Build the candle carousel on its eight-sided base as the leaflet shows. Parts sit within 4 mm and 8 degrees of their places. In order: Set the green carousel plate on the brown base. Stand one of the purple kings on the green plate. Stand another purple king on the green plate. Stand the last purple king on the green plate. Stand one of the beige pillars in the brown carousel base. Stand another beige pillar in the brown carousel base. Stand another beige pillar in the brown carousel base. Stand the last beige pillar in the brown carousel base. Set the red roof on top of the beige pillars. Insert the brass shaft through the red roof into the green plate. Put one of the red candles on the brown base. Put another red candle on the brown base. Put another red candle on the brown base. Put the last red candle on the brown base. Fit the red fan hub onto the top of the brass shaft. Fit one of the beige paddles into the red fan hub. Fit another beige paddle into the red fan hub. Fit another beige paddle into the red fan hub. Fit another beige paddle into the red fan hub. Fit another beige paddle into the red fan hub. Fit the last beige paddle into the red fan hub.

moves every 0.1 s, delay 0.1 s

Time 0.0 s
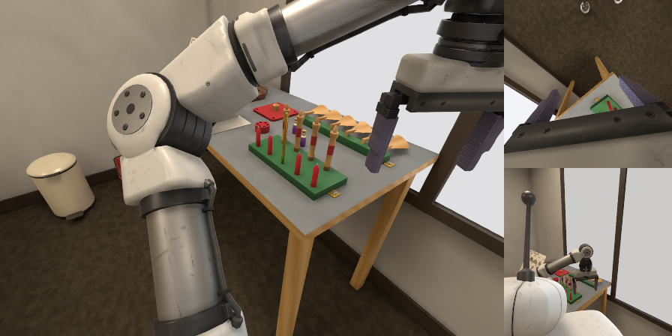C535 R549544316500600499400500496110e470528316 E498535

hold
R500499500
R500496500e500496500
R500491500e500491500
R500487500e500486500
R500484500e500483500
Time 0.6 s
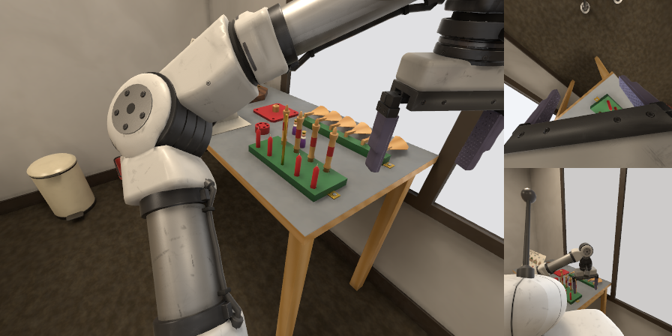C535 R549544316500600499400500496110e471527316 E498535

R500480500e500480500
R500476500e501478500
R500473500e501476499
R500475500e501477499
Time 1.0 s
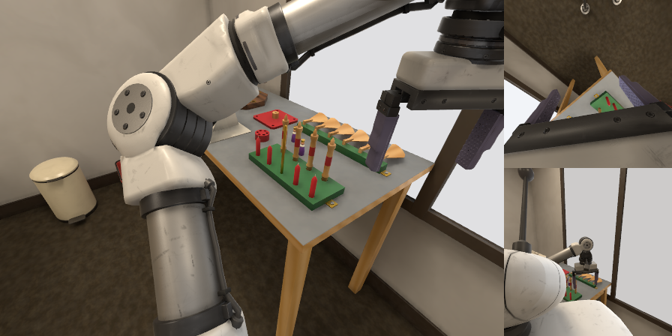C535 R549543316500600499400500496110e471528316 E498535

R500478500e500479500
R500480500e500479500
R500479500e500479500
R500480500e500479500
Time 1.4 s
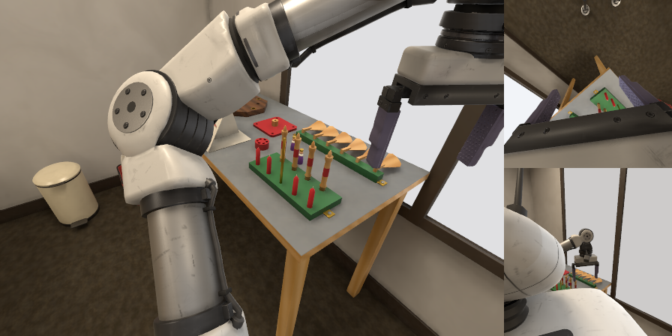C535 R549542317500600499400500496110e471528316 E498535

R500479500e500479500
R500480500e500479500
R500478500e500479500
R500479500e500479500
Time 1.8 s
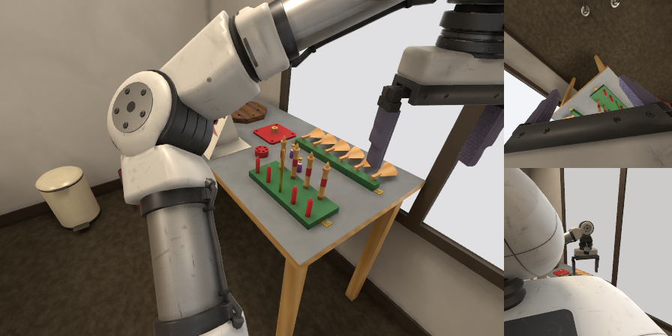C535 R549542317500600499400500496110e471526316 E498535

R500480500e500479500
R500479500e500479500
R500479500e500479500
R500479500e500479500
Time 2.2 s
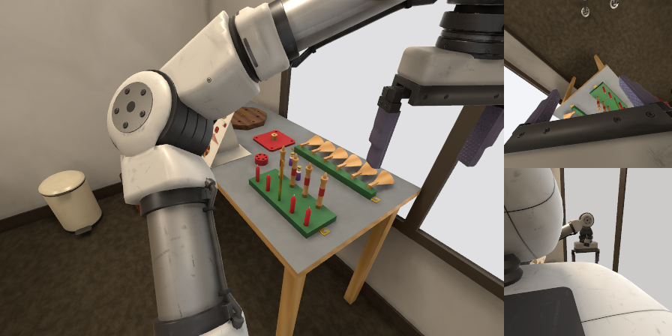C535 R549542317500600499400500496110e471528316 E498535

R500479500e500479500
R500479500e500479500
R500479500e500479500
R500480500e500479500
